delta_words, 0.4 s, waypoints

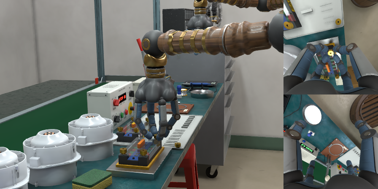R 295 151 1984, 0 100 0, -32 0 -95, 195, tips 0 -110 179, 109 0 179, 0 109 179, -109 0 179. L 39 349 1186, 0 100 0, 96 0 27, 30, tips 0 25 178, 25 0 179, 0 -25 179, -25 0 179. Base. Camera 426, -1 18 98, 100 3 0

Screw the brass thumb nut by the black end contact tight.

R right 0t500500500m500500500r500500500 L right 1 ccw 44t500500500i501500500m500500499r500500500 B500500500
